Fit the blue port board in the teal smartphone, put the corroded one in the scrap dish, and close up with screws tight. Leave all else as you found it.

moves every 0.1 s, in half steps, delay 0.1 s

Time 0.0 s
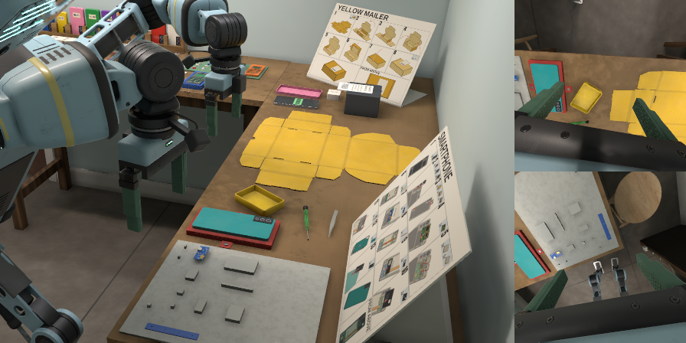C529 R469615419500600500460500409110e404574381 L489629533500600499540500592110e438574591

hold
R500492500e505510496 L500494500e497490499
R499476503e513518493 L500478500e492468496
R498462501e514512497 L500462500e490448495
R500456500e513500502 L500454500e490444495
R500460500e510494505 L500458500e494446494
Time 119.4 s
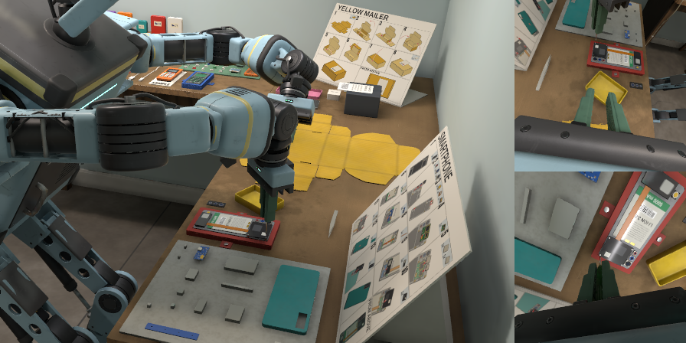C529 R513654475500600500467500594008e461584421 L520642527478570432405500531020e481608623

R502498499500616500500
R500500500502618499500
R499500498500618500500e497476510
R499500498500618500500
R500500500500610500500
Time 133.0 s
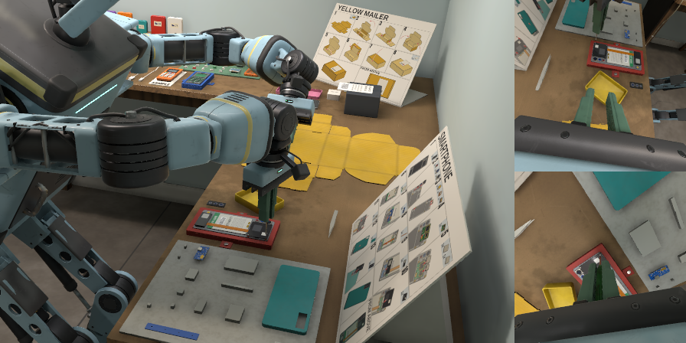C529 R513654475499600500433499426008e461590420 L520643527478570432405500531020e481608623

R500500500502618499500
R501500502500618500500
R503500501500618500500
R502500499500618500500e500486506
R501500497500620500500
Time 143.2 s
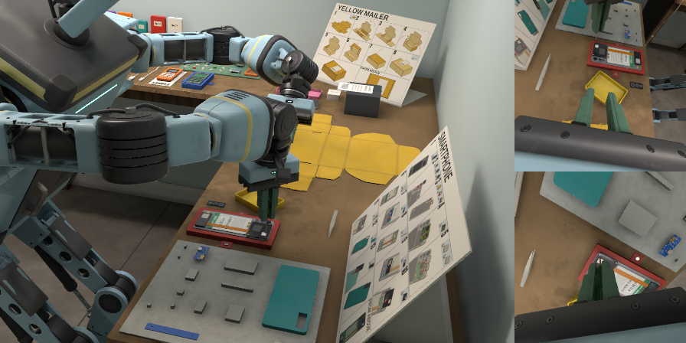C529 R513654475500600500407500463008e461588420 L520643527478570433405500531020e481608623

R503500501502620499500
R500500500502618499500
R500500500500618500500
R500500500500618500500e499480509
R500500500500618500500
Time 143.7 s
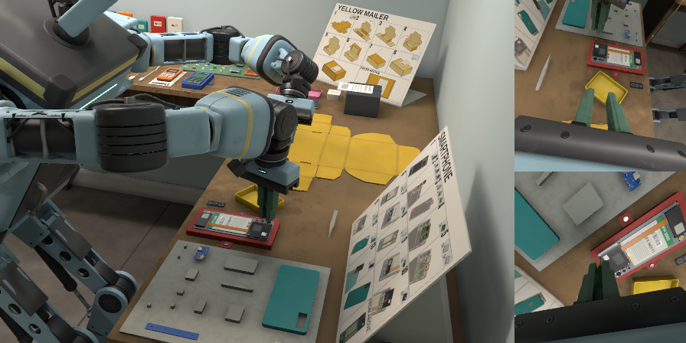C529 R513654475500600500426500568008e461585421 L520643527478570433405500531020e481607623

R500498500500618500500
R501500497500620500500
R501502497500620500500
R501500497500618500500e497478510
R500498500500618500500
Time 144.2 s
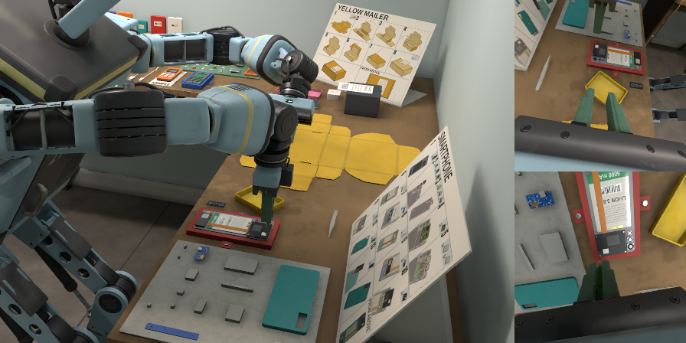C529 R513654475500600500530500596008e460580423 L520643527478570433405500531020e481608623

R498500501500618500500
R499500498500616500500
R499500498500584500500
R500500500500536500500
hold
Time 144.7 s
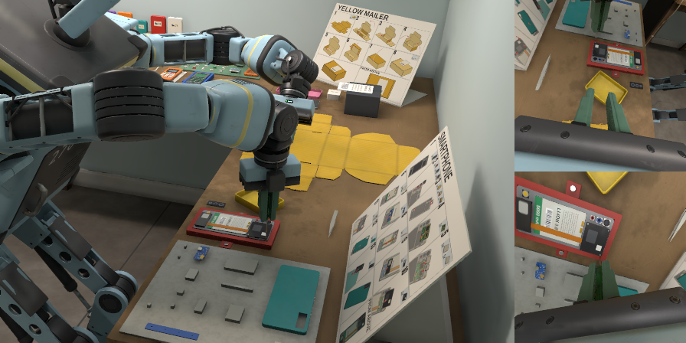C529 R513654475500600500597500525008e460575425 L520643527478570433405500531020e481608623

R500500500
hold
R500506500
R500514500500498500500
R500514500500464500500
R501506502500416500500e502514493
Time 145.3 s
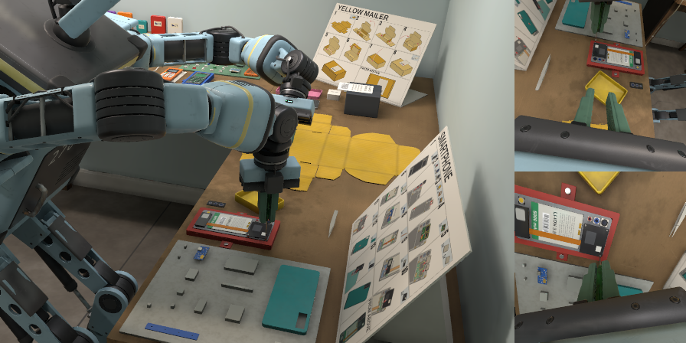C529 R513655475499600500597501523008e460576426 L520643527478570432405500531020e481608623

R501504502500390500500
R501504502500382500500
R500504500500380500500
R500504500500380500500e501516491
R500504500500380500500
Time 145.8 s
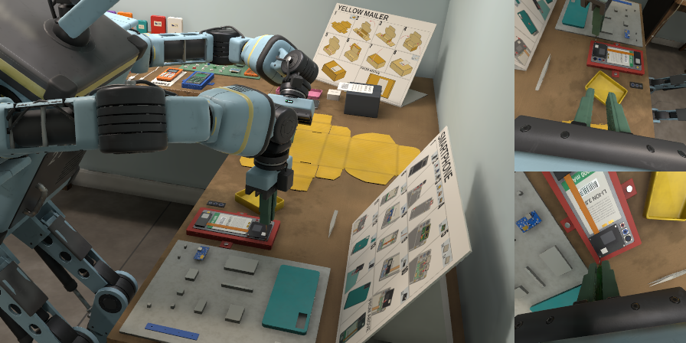C529 R513655475500600500537500593008e461581423 L520643527478570432405500531020e481608623

R500504500500380500500
R500504500500380500500
R500504500500380500500
R500504500500380500500e501510496
R500504500499380503500
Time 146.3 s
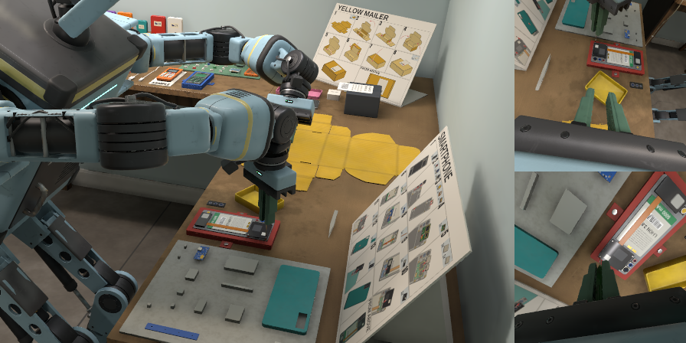C529 R513656475500600500433500574008e461585421 L520643527478570432405500531020e481608623

R498504501498380501500
R498504501500380500500
R498504501501380502500
R500504500501380502500
R500504500500380500500e501510497
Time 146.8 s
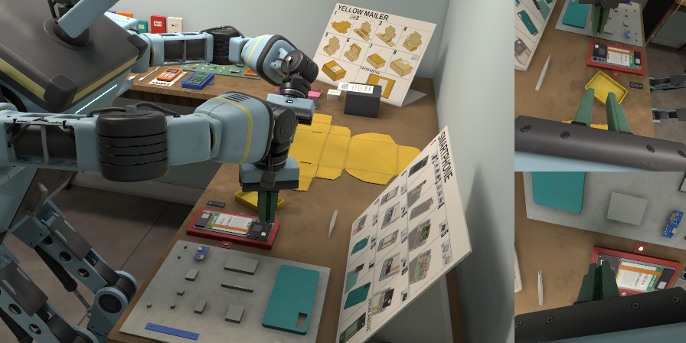C529 R513656475500600500404500471008e461588420 L520643527478570433405500531020e481608623

R500504500500380500500
R500504500500382500500
R500504500498384501500
R500498500500416500500
R500490500500462500500
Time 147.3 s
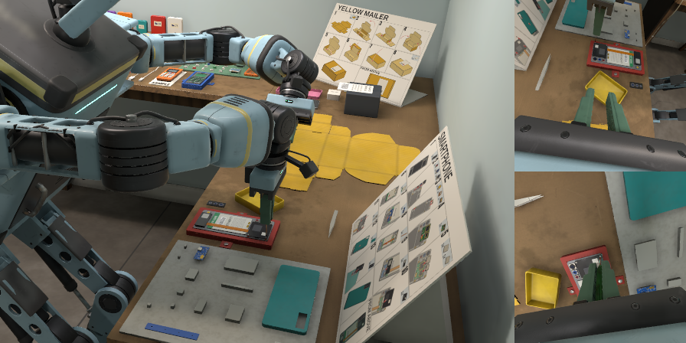C529 R513656475500600500483500401008e461591419 L520643527478570433405500531020e481608623

R500486500500490500500
hold
R500498500
hold
hold
hold
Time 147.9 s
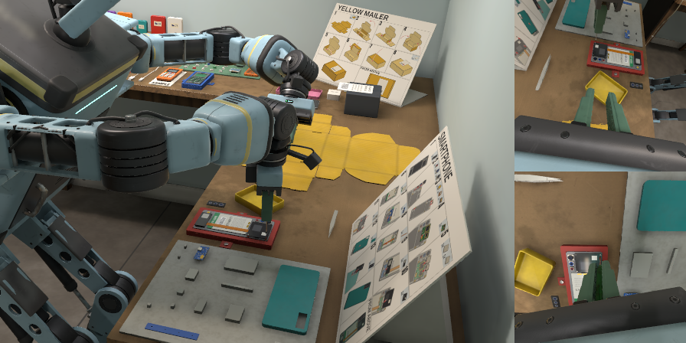C529 R513654475500600500500500400008e461591419 L520643527478570432405500531020e481608623

R498500501500548500500e498488501
R494500502500596500500
R489500504500610500500
R486502503500608500500
R484500503502608499500e496484495 Le502500499
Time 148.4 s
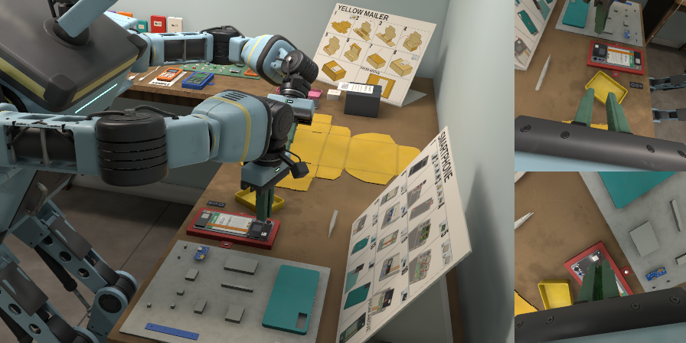C529 R511654476500600499431499428008e461589419 L520643527478570432405500531020e481607623

R482500504502610499500e494480496
R480500505500610500500
R480500505500608500500
R482502502500608500500
R484500503502608499500e495482498
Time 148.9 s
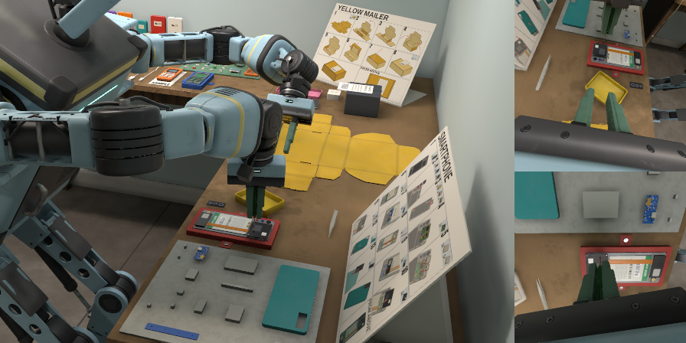C529 R506654477500600499401500512008e460585418 L520643527478570432405500531020e481607623

R488500502502610499500e496480501
R492500501500614500500e497482503
R496500499500614500500e498482507
R498500501500614500500
R500500500500614500500
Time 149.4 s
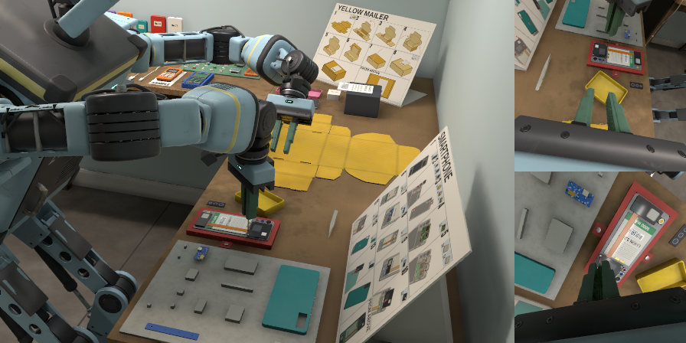C529 R504654477500600500462500593008e459580419 L520643527478570433405500531020e481607623

R500500500500614500500
R499500498502614499500e496478508
R499500498502614499500
R499500498500614500500
R500500500500614500500
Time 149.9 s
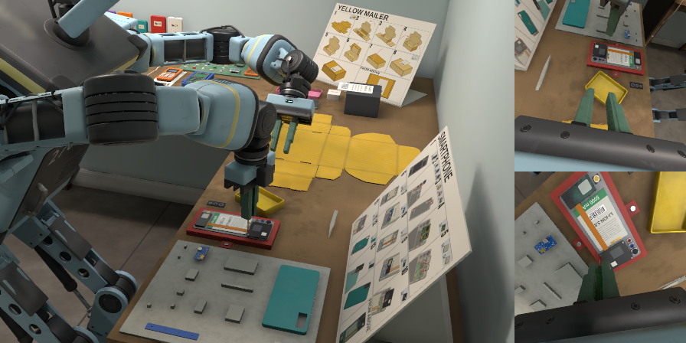C529 R504654477500600500564500577008e458575421 L520643527478570432405500531020e481607623

R500500500500584500500e496478514
R500500500500538500500
hold
hold
hold
R500508500
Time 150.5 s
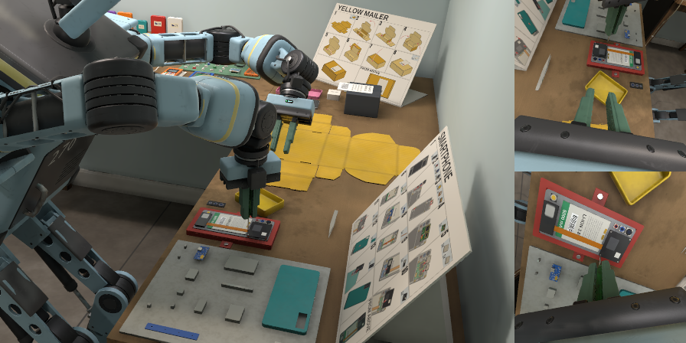C529 R504654477500600500593500537008e457571423 L520643527478570433405500531020e481607623

R500516500500492500500
R501512502500450500500
R501504502500404500500
R501504502500384500500
R500504500500382500500
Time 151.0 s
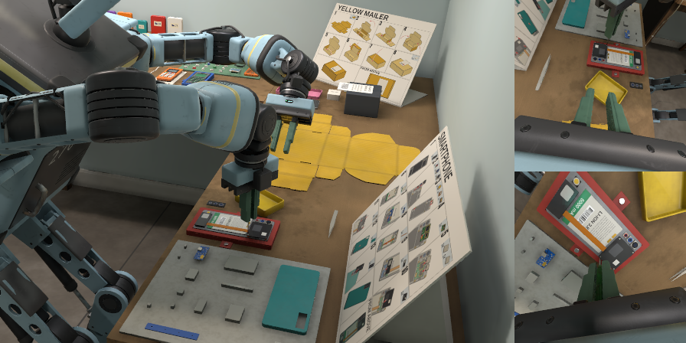C529 R504656477500600500565500576008e458575422 L520643527478570432405500531020e481607623

R500504500498380501500
R500504500498380501500e502516493
R498504501500380500500
R498504501501380502500
R498504501501380502500
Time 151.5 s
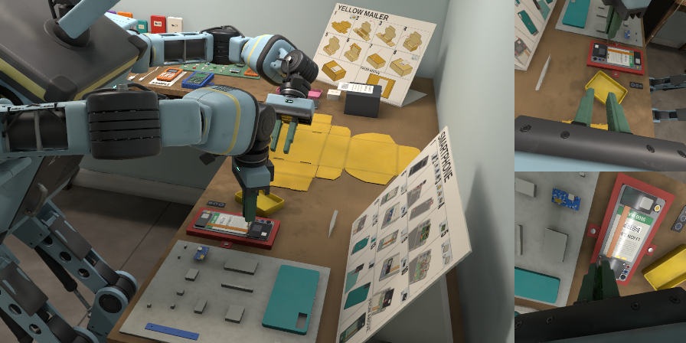C529 R504656477500600500460501592008e459580419 L520643527478570432405500531020e481607623

R498504501501380502500e503516497
R498504501500380500500
R498504501500380500500
R498504501501380502500
R500504500501380502500e501512496
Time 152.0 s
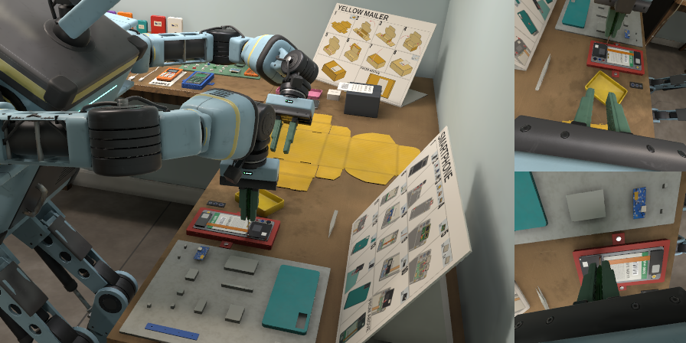C529 R504656477500600500400500504008e459585417 L520643527478570433405500531020e481607623

R500504500500380500500
R500504500500382500500
R498504501498384501500
R500504500498384501500
R500504500500386500500e502510499
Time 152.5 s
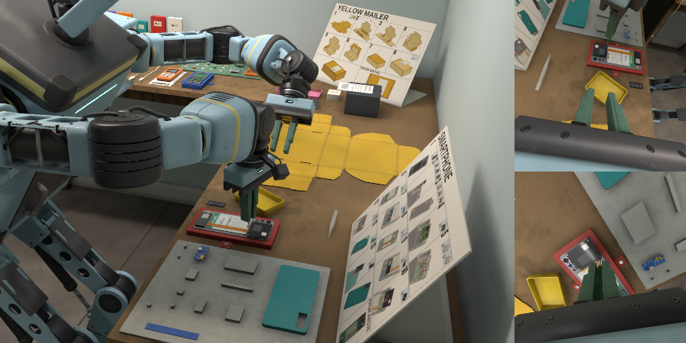C529 R504656477500600499452500412008e460588416 L520643527478570433405500531020e481607623

R500504500501390502500
R500496500500424500500
R500488500500472500500
R500488500500532500500
R500494500500584500500e501488502
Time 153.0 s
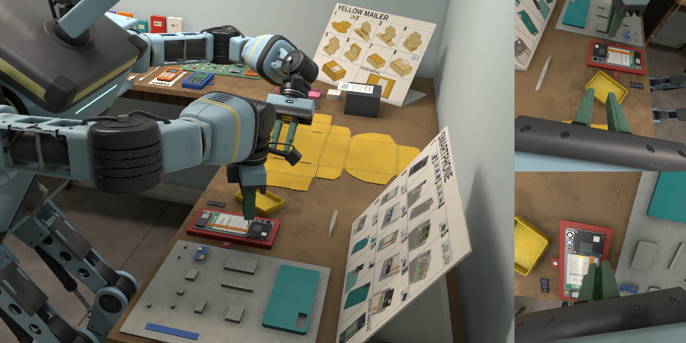C529 R504654477500600500512500401008e459590416 L520643527478570433405500531020e481607623

R498500501500608500500
R499500503500612500500e499486504 Le500502500
R501500502502614499500
R502498499502616499500
R500500500500618500500e500486506
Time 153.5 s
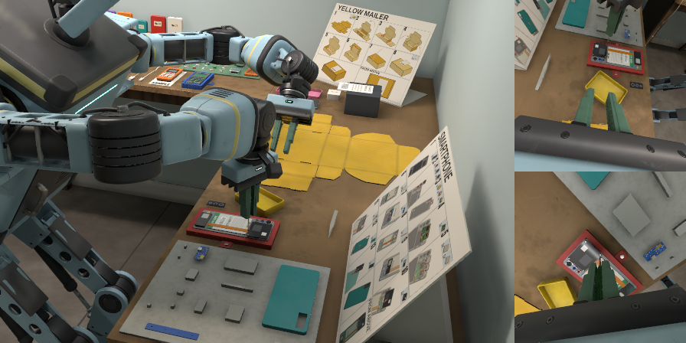C529 R504654477500600500421500438008e459587417 L520643527478570433405500531020e481607623

R500500500500618500500
R500500500500618500500e497482503
R500500500502620499500
R502500499500618500500
R502500499500618500500e500480511
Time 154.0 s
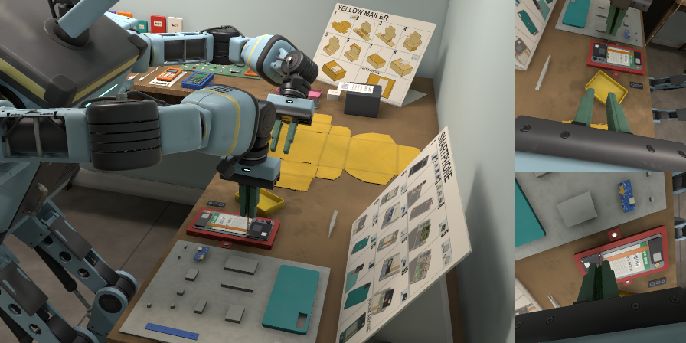C529 R504654477500600500410500544008e459583418 L520643527478570433405500531020e481607623

R500500500500618500500
R500500500500620500500
R500500500500620500500
R501500497499618498500e497478510
R501500497499618498500
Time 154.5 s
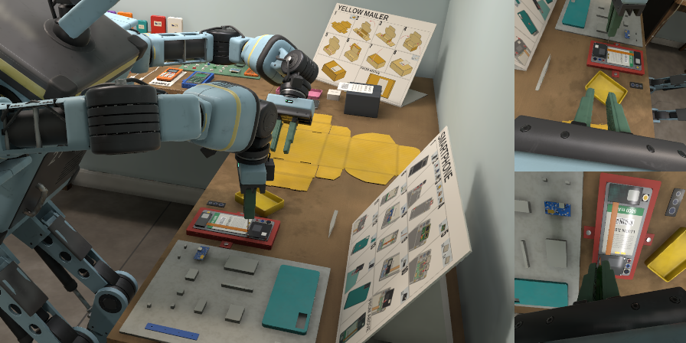C529 R504654477500600500512500599008e458577420 L520643527478570433405500531020e481607623

R499498498500618500500
R500500500502618499500e496476512
R500500500500618500500
R499500498500588500500
R499500498500540500500
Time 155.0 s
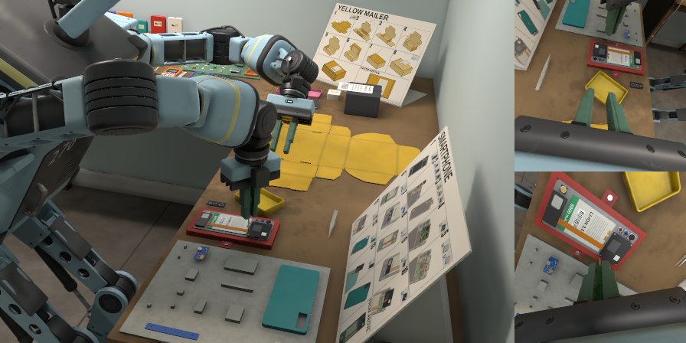C529 R504654477500600500589500545008e458572423 L520643527478570432405500531020e481607623

hold
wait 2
R501502502
R501506502
R500510500
R500512500500492500500
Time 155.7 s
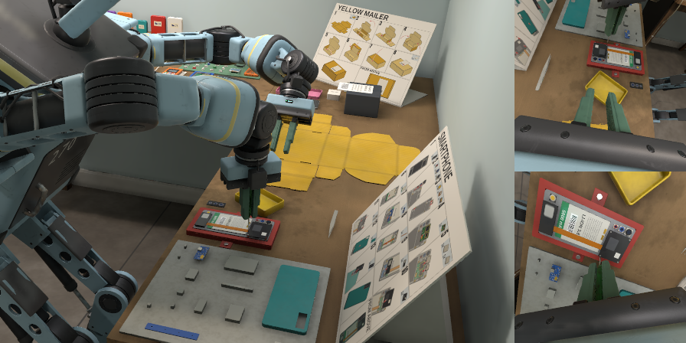C529 R504655477500600500593500537008e458571424 L520643527478570433405500531020e481607623

R500508500500450500500
R501504502500406500500
R501504502500386500500e504524488
R501504502501382502500
R498504501501380502500
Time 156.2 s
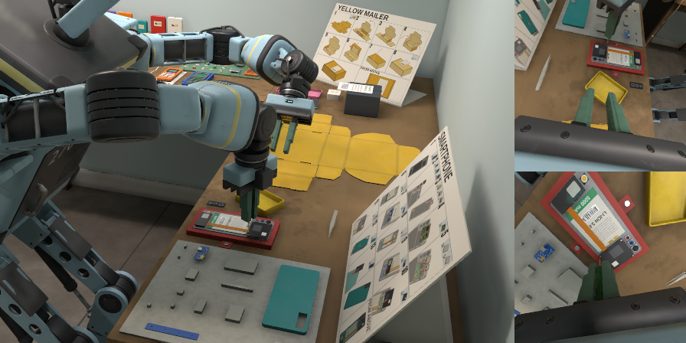C529 R504656477500600499557500582008e458575422 L520643527478570433405500531020e481607623

R498504501500380500500e503520490
R498504501500380500500
R498504501501380502500
R498504501501380502500e501518491
R498504501501380502500
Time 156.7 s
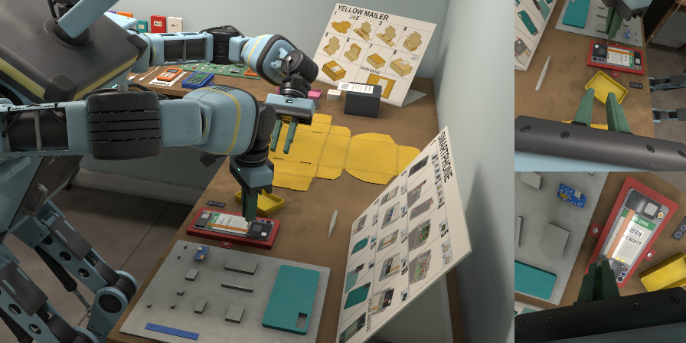C529 R504656477500600499451501587008e459581419 L520643527478570432405500531020e481607623

R498504501500380500500
R498504501500380500500
R500504500501380502500e501512496
R500504500501380502500
R500504500500380500500
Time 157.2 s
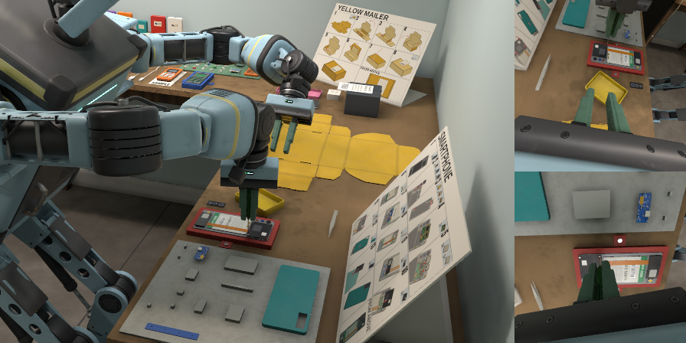C529 R504656477500600500400500494008e459585417 L520643527478570433405500531020e481607623

R500504500500380500500
R500504500500380500500
R500504500500382500500e501510497
R500504500500382500500
R500502500498390501500
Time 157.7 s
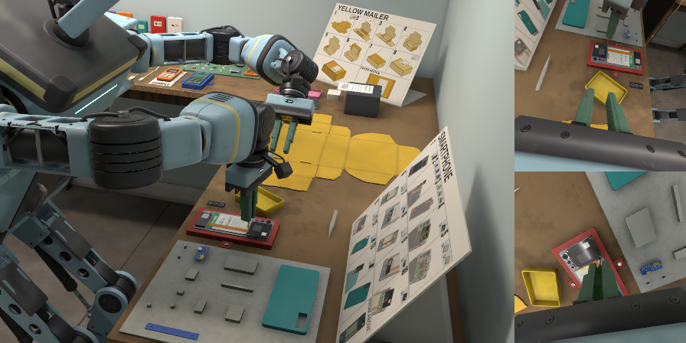C529 R504656477500600500462500407008e459588416 L520642527478570433405500531020e481607623

R500496500500430500500
R500488500500478500500
R500488500500536500500
R500494500500586500500e499484504 Le500502500
R500500500500608500500
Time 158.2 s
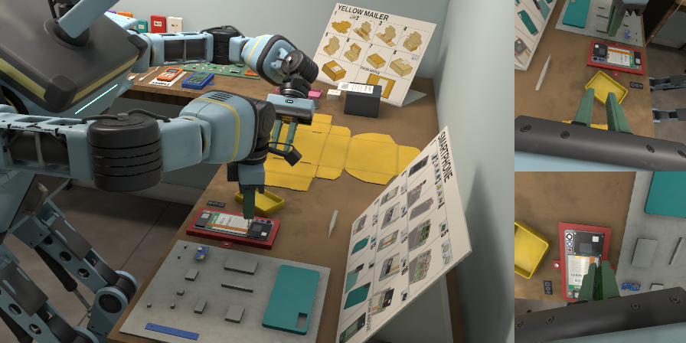C529 R504654477500600500493500400008e459588416 L520643527478570432405500531020e481607623

R501500502500612500500
R501500502502614499500e499486504
R500500500502618499500
R498500501500618500500
R500502500500618500500e500488506
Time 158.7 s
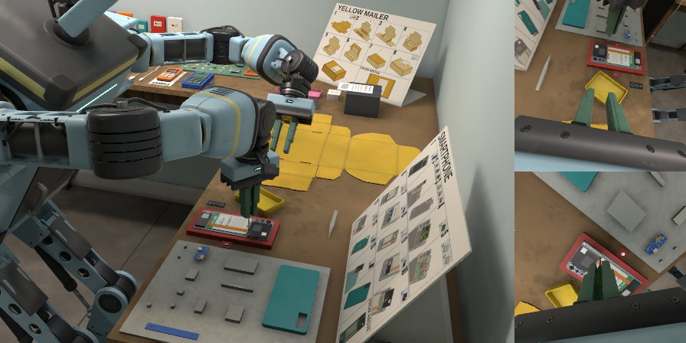C529 R504654477500600500413500450008e459585417 L520642527478570432405500531020e481607623

R502498499502618499500
R500498500502620499500e498480507
R500500500500620500500
R500500500500618500500
R502500499500618500500
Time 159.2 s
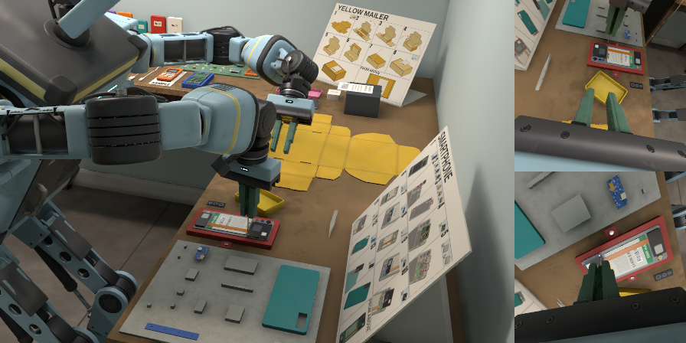C529 R504654478500600500418500557008e459581419 L520643527478570433405500531020e481608623

R502500499500618500500e497478510
R500500500500618500500
R500500500500620500500
R499500498500620500500
R501500497500618500500e496474514
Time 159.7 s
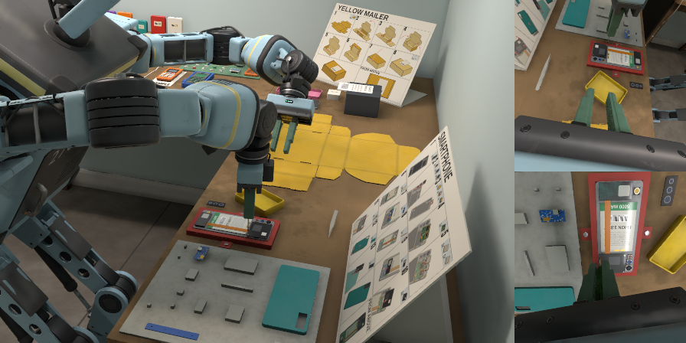C529 R504654478500600500515500599008e458576421 L520643527478570432405500531020e481608623

R499500498500618500500
R500498500499618498500
R500500500500582500500
R500500500500534500500
hold
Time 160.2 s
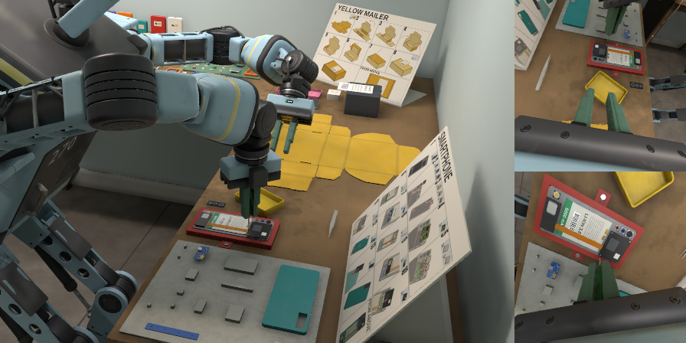C529 R504654477500600500592500539008e457570424 L520643527478570432405500531020e481607623

hold
R500508500
R500516500500492500500
R500512500500450500500
R500504500500406500500
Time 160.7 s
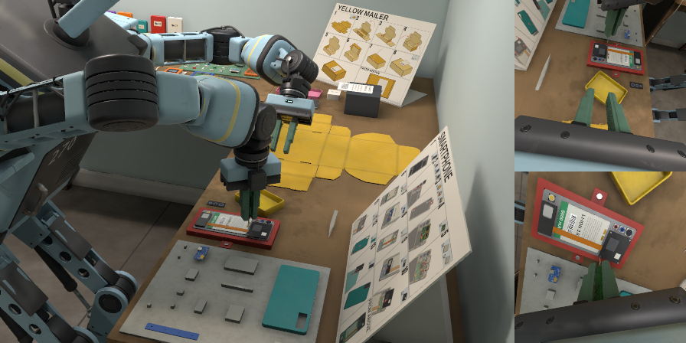C529 R504656477500600500592500538008e458571424 L520643527478570433405500531020e481607623

R501504502500386500500
R499504503501380502500e502520489
R498504501501380502500
R498504501500380500500
R498504501500380500500
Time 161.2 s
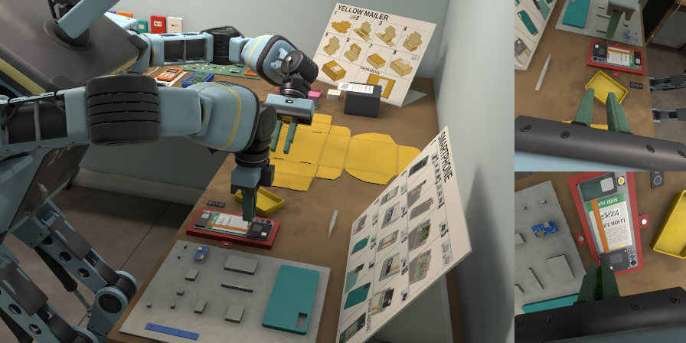C529 R504656477500600500517500599008e459576421 L520643527478570433405500531020e481608623

R498504501501380502500
R500504500501380502500e501518491
R500504500500380500500
R498504501500380500500
R498504501500380500500
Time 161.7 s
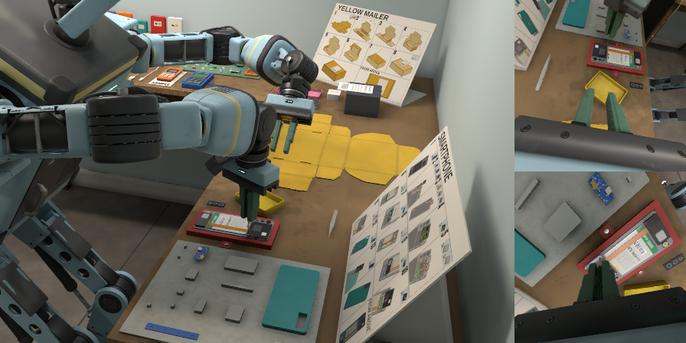C529 R504656477500600500418500558008e459582419 L520643527478570432405500531020e481608623

R498504501501380502500e500512494
R500504500501380502500
R500504500500380500500
R500504500500382500500
R500504500500380500500
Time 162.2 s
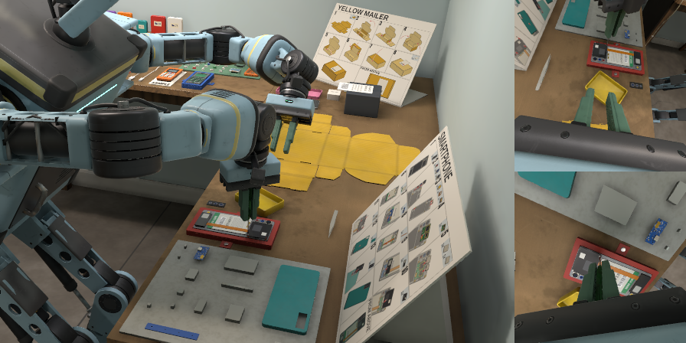C529 R504656477500600500413500451008e459586417 L520643527478570432405500531020e481607623

R500504500500380500500e502512499
R500504500500384500500
R500504500500390500500
R500496500500428500500
R500488500500478500500
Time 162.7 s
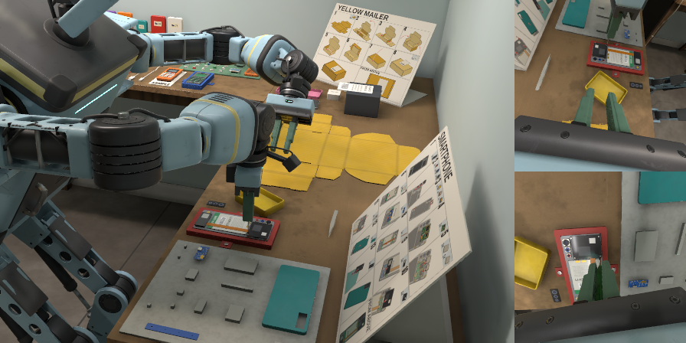C529 R504656477500600500502500400008e460589416 L520643527478570432405500531020e481607623

R500488500500536500500e499484503 Le500502500
R500494500500586500500e499484504
R501500502500608500500
R501500502500612500500
R500500500500614500500e500486506
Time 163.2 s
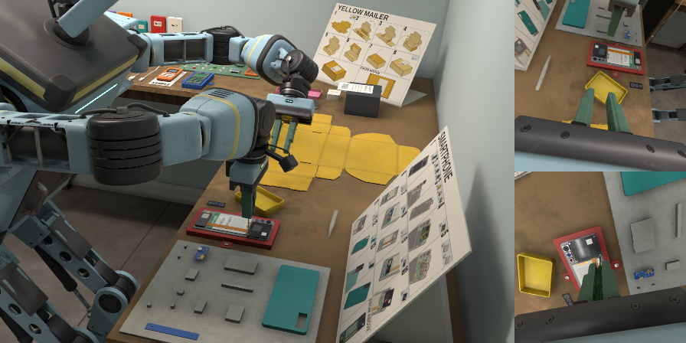C529 R504654477500600500461500408008e459587417 L520642527478570432405500531020e481607623

R500500500502618499500
R500500500502618499500e496482501
R500500500500618500500
R500498500500620500500
R502500499500620500500
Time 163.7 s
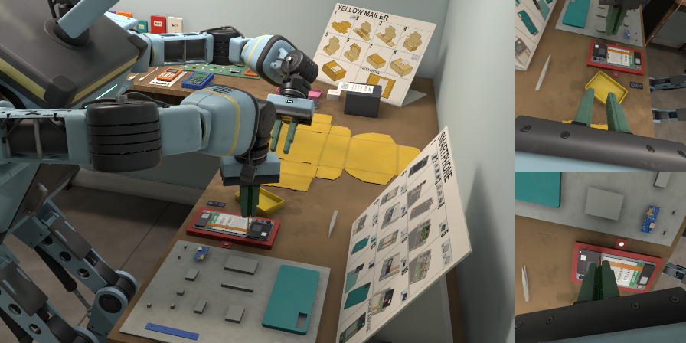C529 R504654478500600500400500493008e459583418 L520643527478570433405500531020e481608623

R502500499500618500500e499482509
R500500500500618500500
R500500500499618498500
R500500500499618498500e497478510
R500500500502618499500
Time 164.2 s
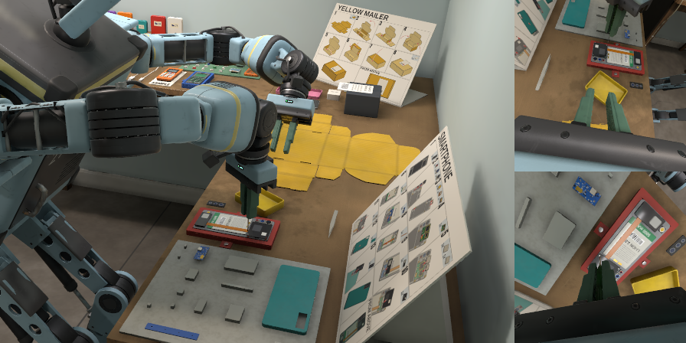C529 R504654478500600500451500587008e459579420 L520643527478570433405500531020e481608623

R500498500502620499500
R499500498500620500500e496474514
R501500497500618500500
R500500500500618500500
R500500500500618500500
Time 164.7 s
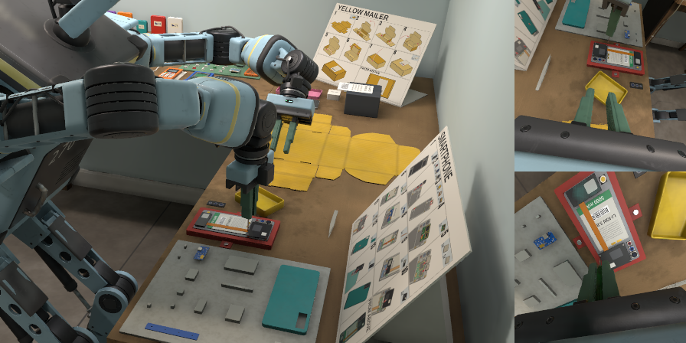C529 R504654477500600500557500582008e458572423 L520642527478570432405500531020e481608623

R501500497500582500500
R500500500500534500500
R500500500500508500500
hold
hold
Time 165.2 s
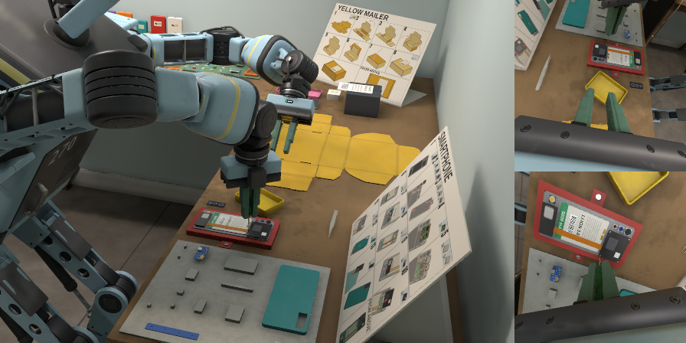C529 R504654477500600500594500535008e457569425 L520643527478570433405500531020e481608623

R500506500
R500514500500498500500
R500514500500464500500e504510499
R500506500500416500500e503516490
R500504500500388500500
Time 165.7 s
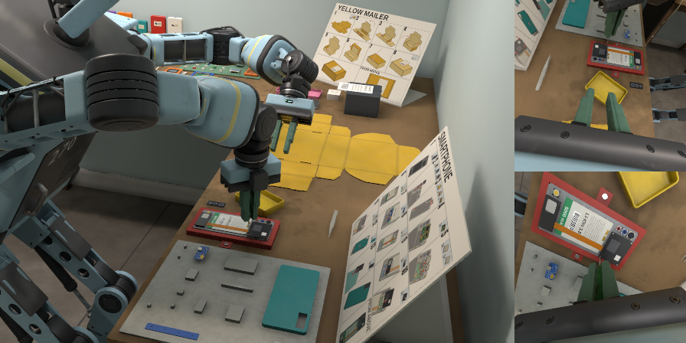C529 R504656477500600500585500553008e458570425 L520643527478570432405500531020e481608623

R498504501500380500500
R498504501500380500500
R498504501501380502500e502520489
R499504503499380503500
R499504503498380501500
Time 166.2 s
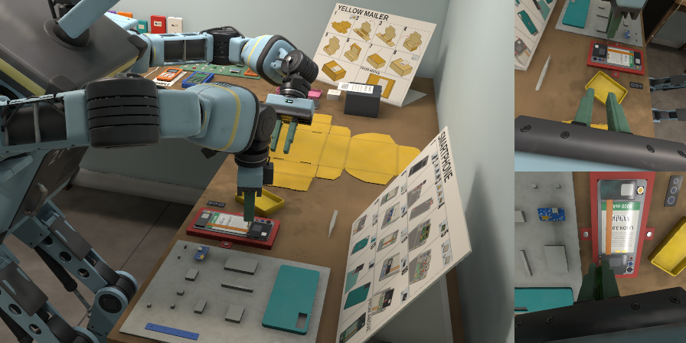C529 R504656477500600500491500600008e458576421 L520643527478570432405500531020e481608623

R498504501500380500500
R498504501501380502500
R498504501501380502500e502516495
R498504501501380502500
R498504501500380500500
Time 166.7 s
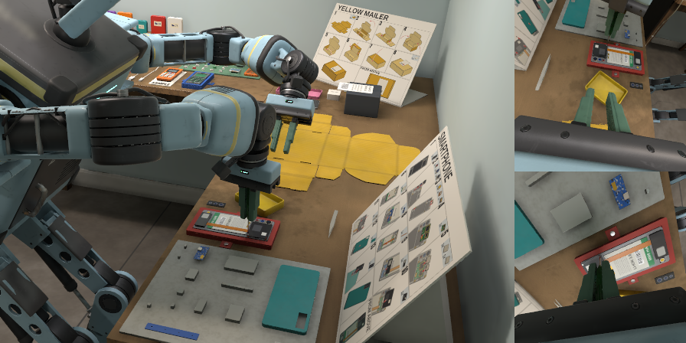C529 R504656477500600500406500535008e459582419 L520643527478570433405500531020e481608623

R498504501500380500500
R500504500501380502500e500514494
R500504500501380502500
R500504500500380500500
R500504500500380500500
